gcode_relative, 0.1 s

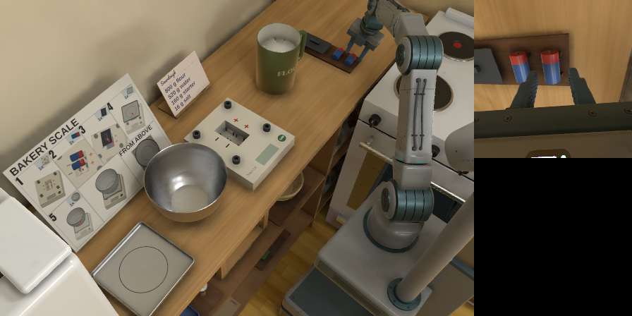R 520 -427 59, 19 2 -98, -98 -9 -19, 42. Camera -37 769 1182, 40 -42 -82, -73 -69 0

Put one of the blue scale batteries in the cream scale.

G4 P0
